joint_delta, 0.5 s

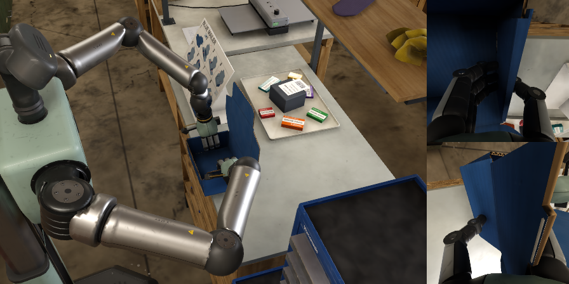R joints 76 40 -89 97 -48 7 62, 562 -23 113, 9 63 -77, 10 77 63, 31, tips 0 -30 145, 23 18 146, 0 19 146, -23 18 146. L joints 96 31 -124 89 -54 0 48, 595 200 35, 14 -3 -99, 18 98 0, 4, tips 0 17 144, 23 -7 143, 0 -5 143, -23 -3 143. Torso joints 809. Base. Camera 156 -859 1225, 27 64 -72, 92 -40 -1

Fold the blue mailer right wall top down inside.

R518562521537475538497493t500507500i500503501m500503501r500503501 L492496500496506503499496t500478490i500503499m500504499r500505498 B500500499
